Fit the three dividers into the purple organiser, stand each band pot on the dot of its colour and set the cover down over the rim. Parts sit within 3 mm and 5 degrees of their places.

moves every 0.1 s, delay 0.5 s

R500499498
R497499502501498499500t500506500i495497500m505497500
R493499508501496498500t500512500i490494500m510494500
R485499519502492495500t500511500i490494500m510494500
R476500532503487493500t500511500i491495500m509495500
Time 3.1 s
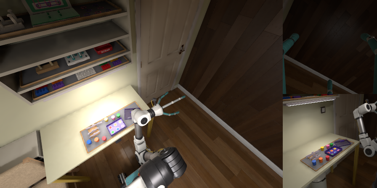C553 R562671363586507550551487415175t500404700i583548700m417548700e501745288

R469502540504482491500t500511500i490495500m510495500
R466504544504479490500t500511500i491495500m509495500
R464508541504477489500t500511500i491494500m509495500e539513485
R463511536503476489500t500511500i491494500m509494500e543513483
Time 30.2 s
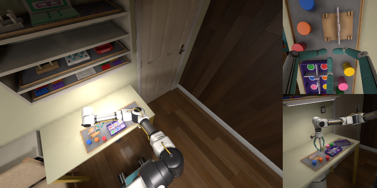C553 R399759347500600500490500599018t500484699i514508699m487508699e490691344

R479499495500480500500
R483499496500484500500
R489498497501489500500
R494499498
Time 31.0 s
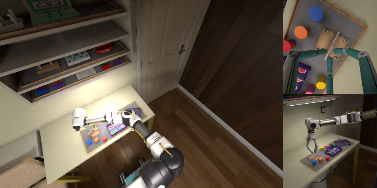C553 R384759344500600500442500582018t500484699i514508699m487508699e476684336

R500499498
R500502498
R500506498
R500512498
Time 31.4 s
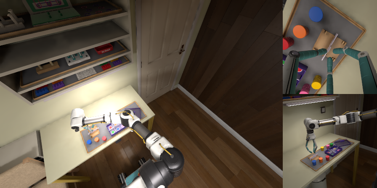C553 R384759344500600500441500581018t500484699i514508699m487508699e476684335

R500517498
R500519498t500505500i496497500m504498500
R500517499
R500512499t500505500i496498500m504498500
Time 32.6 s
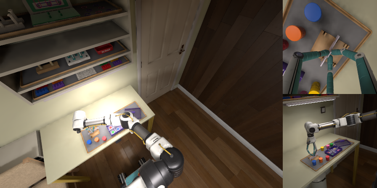C553 R383767344500600500441500580004t500490700i506504700m494504700e475688334

R500484498i481487490
R504476500500497500500t500516494
R511468501500492500500e512485516
R520469503500486500500
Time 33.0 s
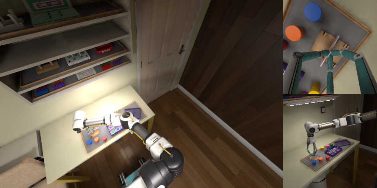C553 R384767344500600500441500580000t500493699i504504699m495504699e475688333

R527475505501481500500
R531486506501478500500
R533493506501476500500
R534497506501475500500
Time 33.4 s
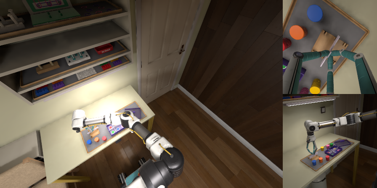C553 R385761345500600500438500579000t500493699i504504699m496504699e477686336

R535499506501474500500
R535499507501474500500
R535499507501475500500
R535499507501475499500e535495516
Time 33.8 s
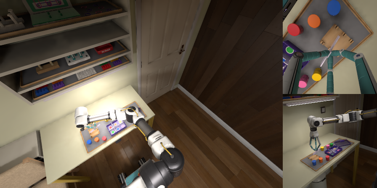C553 R394755347499600502422498562000t500493699i504504699m496504699e487683344

R535500506501475499500
R534499507501474499500
R534499507501474499500
R534499507501474499500
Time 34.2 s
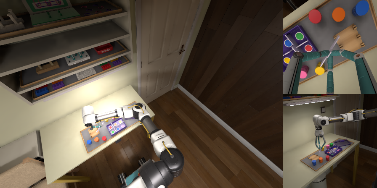C553 R405755349498600503407497537000t500493699i504504699m496504699e499684350

R535499507501475499500
R535499507501475499500
R535498507502475499500
R534499506502475499500
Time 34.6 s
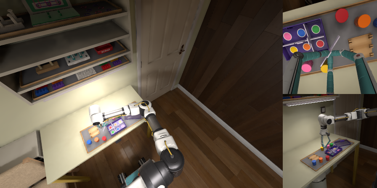C553 R416755352498600503400497509000t500493699i504504699m496504699e510682355

R533499506502475499500
R532502506501477499500
R530504505501478499500
R524508504501482499500e526496502
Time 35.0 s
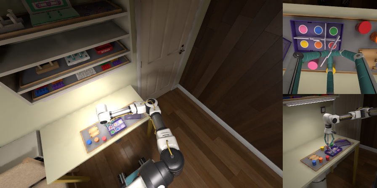C553 R428755355497600504402498480000t500493699i504504699m496504699e522681358

R516511502501488499500
R509511501501493500500
R503507499500497500500
R501503499i483487491
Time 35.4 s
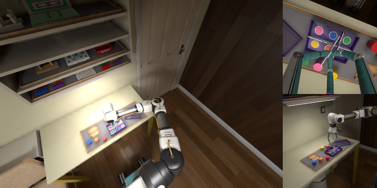C553 R439756357497600505412499452000t500493699i504504699m496504699e532680359

hold
hold
hold
R500500499501500500500
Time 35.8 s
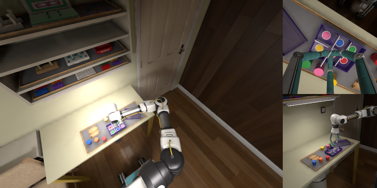C553 R442759358496600505417500444000t500493699i504504699m496504699e536680359

R500502500502500500500
R500503500
R500504499
R500503498500500499500
R501502497499500499500
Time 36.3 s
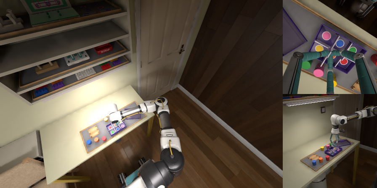C553 R442759358496600505417500444000t500493699i504504699m496504699e536680359

R500501499497500498500
R499502500496500497500
R498502501496500497500
hold
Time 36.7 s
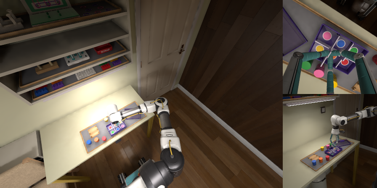C553 R443761358496600507417501444000t500493699i504504699m496504699e536681359

R498500500
R499500499
R500500499
R500501499
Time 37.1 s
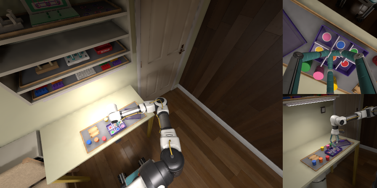C553 R443762358500600502417501444000t500493699i504504699m496504699e535681359

R501502499
R500502499
R500502499
hold
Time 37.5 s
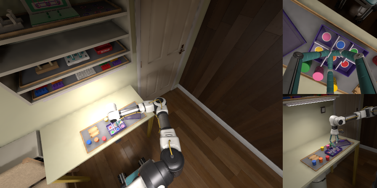C553 R442762358500600502417501444000t500493699i504504699m496504699e534681359

hold
hold
R500504499t500521491i478485489m522485488
R500508499t500531485i466478479m535478478
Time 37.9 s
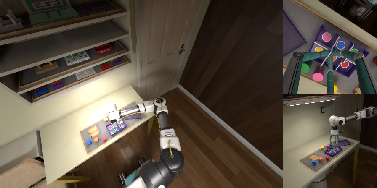C553 R442763359500600502417501444000t500493699i504504699m496504699e534681359

R499512499t500534482i462475475m538475474
R499514499t500533483
R499514499i460475474m538476475
R499513499
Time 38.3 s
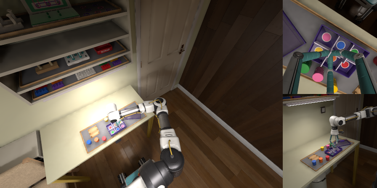C553 R443763359500600502417501444000t500493699i504504699m496504698e534681359

R500509498
R500508498
hold
hold
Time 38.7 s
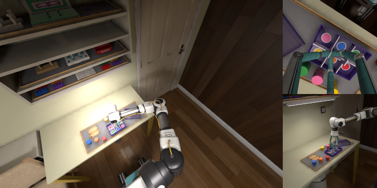C553 R442768359500600502417501444000t500495698i504504699m497504698e534683358

R500504498t500517493i479487490m521487490
R500501498t500501500i500500501m500500501
R500500498t500499500i501500500m499500500
R500499498t500499500i501501500m499501500
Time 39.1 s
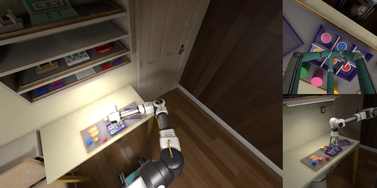C553 R442768360499600502417501444000t500495698i503504698m497504698e533684359

R500498498t500499499i501500499m499500499
R500496498t500498500i502500500m498500500
R500489498t500497500i502501500m498501500
R497481497500501500500t500497500i502501500m498501500
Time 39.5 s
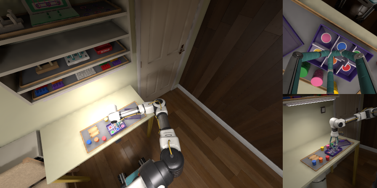C553 R442768359500600502417501444002t500493698i505505699m495505699e533684358

R487474488500501501500t500491501i509504501m491504501
R474472478500502501500t500485501i514506501m486506501
R460477466501503502500t500486501i514507500m486506500e467493499
R450485459501503503500i509504500
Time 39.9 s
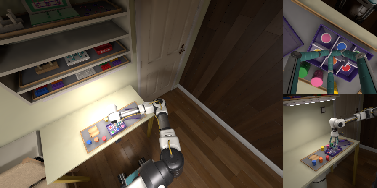C553 R443767358500600502417501444006t500490698i507506699m493506698e534683358

R445492454501504503500m496502500
R443497453501504504500
R443498452501504504500
R444499452501504504500
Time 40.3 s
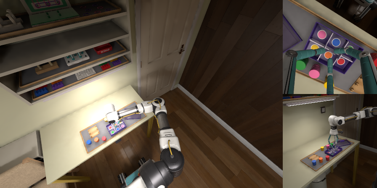C553 R433759351498600502416500446039t500473699i522513699m478513699e528681358

R446499455501504504500
R451499459500504504500
R462499468e467502484
R474499477500502503500
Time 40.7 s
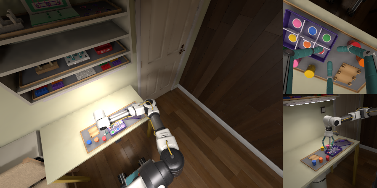C553 R415758337495600503413497450043t500472699i524514699m476514699e511683355

R486499487
hold
hold
hold
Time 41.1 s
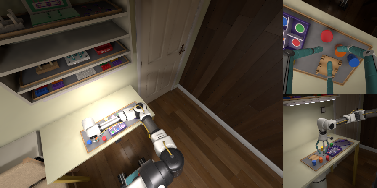C553 R400758325492600504412494454043t500472699i524514699m476514699e496685349

R500504498
R499510498
R499519498
R499524498t500502500i498499500m502499500
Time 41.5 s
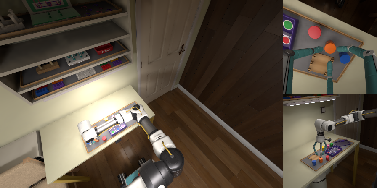C553 R398758323490599504411493454043t500472699i524514699m476514699e493685347

R500523498t500504500i496498500m504498500
R500518499500499500500i496498500
R500511499t500504500i496498500m504498500
Rt500504500i496498500m499500500
Rt500502499i496498499m504498499
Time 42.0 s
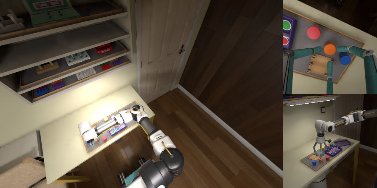C553 R398763323490599504411493454042t500473699i524514699m476514699e493688346

Rt500507498i490494497m511494497
R499499499t500512496i484490494m518490494
R499496499i483490494
R500489499
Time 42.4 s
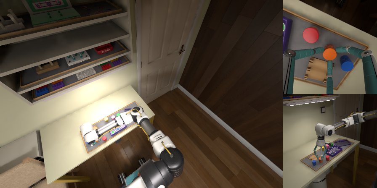C553 R397767323490599504412493453034t500477699i520512700m479512699e493690346

R501481500
R508470507
R517464516
R530469530
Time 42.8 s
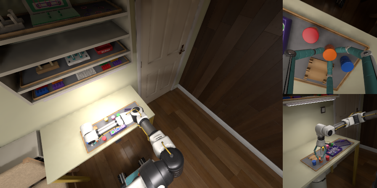C553 R397767323490599504412493453032t500478698i519511699m480511699e493690345

R540480542e545485524
R547491549
R550496552
R550498552500500499500
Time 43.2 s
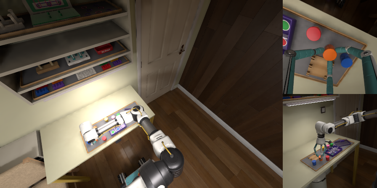C553 R400760325490599504412493453032t500478698i519511699m480511699e495686348

R550499551
R547502548
R542505543500500499500
R530509530
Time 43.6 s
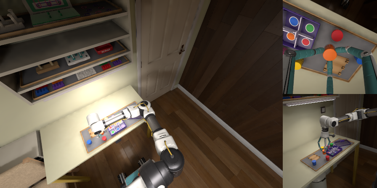C553 R414755340490599504412493454032t500478698i519511699m480511699e511682355

R518512518
R507510507
hold
hold
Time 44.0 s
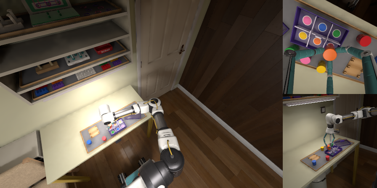C553 R430756357490599503412493454032t500478698i519511699m480511699e527681358

hold
hold
R500504498e502499500
R500510498
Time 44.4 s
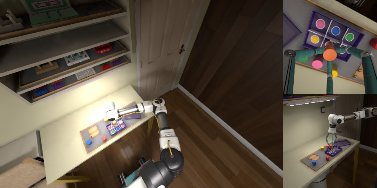C553 R433759361491600503412493453032t500478698i519511699m480511699e532682358

R500515499
R499518499
R500516499
R500512498t500508498i487493496m513493496
Rt500503500i496498499m504498499
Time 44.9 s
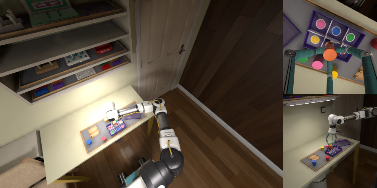C553 R433761361491600504412494454032t500478698i519511699m480511699e532682358

R500501498t500499500i501500500m499500500
R500499499t500499500i501501500m499501500
R499499499t500498500i501501500m499501500
R499497499t500498500i502501500m498501500
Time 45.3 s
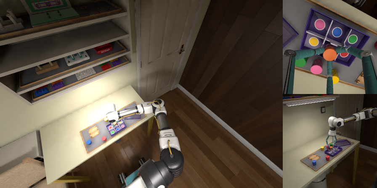C553 R433766361491600503412494454032t500478698i519511699m480511699e531685358

R499495499
R499489499i502501500
R497483497t500499500i502501500m499501500
R487478488500499500500t500498500
R474477476500497500500m499501500
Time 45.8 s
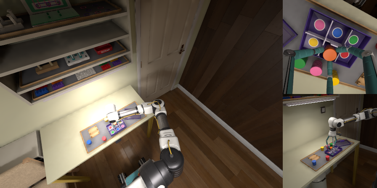C553 R433767361491600503412494454038t500475699i521513699m478513699e531685358

R460481465500495500500
R451488458501494500500t500499500e452497494
R447494454501494500500t500499501
R445497453501493500500
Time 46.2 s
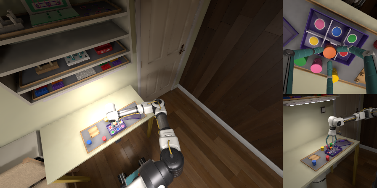C553 R432762360491600503412493453042t500473699i524514699m476514699e530684358

R445498453501493500500
R445499453501493500500
R445499453501494500500
R446499453501494501500e445499473
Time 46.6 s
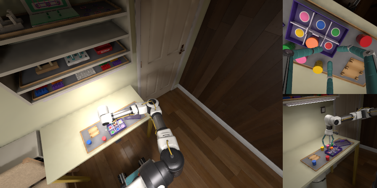C553 R416758346491600503415494448044t500471699i524514699m476514699e516682356

R449499455501494501500
R455499460501494501500
R465499469
R476499478500497500500
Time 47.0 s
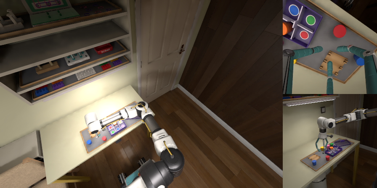C553 R400757333491600503419495442044t500471700i524514699m476514699e497683350

R487499487
hold
hold
hold
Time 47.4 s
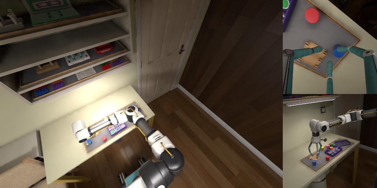C553 R384757320490599504423495436044t500471700i524514699m476514699e482683341

R500504499
R499510499
R499519499
R499524498500500501500t500503500i498499500m502499500
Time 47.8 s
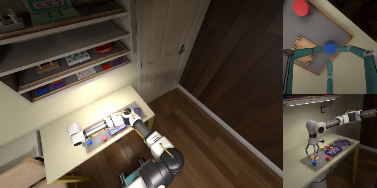C553 R382757318490599503424495436044t500471700i524514699m476514699e478682339

R500523498t500506500i496498500m504498500
R500518498m504498500
Rt500505500i496498500m504498500
Rt500500499i501500500m504498500
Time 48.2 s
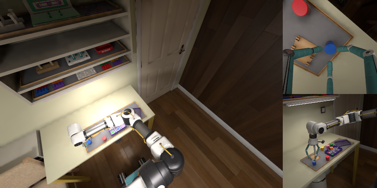C553 R382760318490599503424495436044t500471700i524514699m476514699e478684338

Rt500505498i495497498m505497498
Rt500511497i488493496m511493496
Rt500515496i482490494m516490494
R500497499
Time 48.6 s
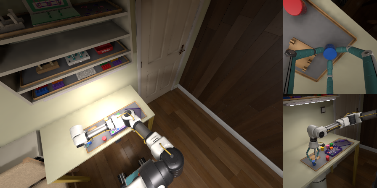C553 R382767318489599503424494436035t500477700i521512699m480512699e479688337

R500490499
R501482500i484489495
R507470503m516491495e506483511
R516463507
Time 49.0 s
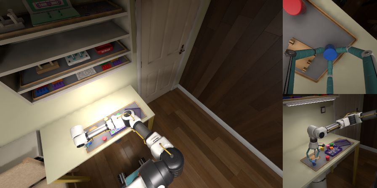C553 R382767318489599503424494436032t500478699i519512699m481511699e479688337

R530464515
R543472522
R553483528
R558491531
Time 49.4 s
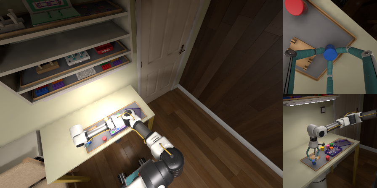C553 R383761318489599503424494436032t500479699i519512699m481511699e479686338

R560496532
R561499532
R562500532e563495521
R561500531
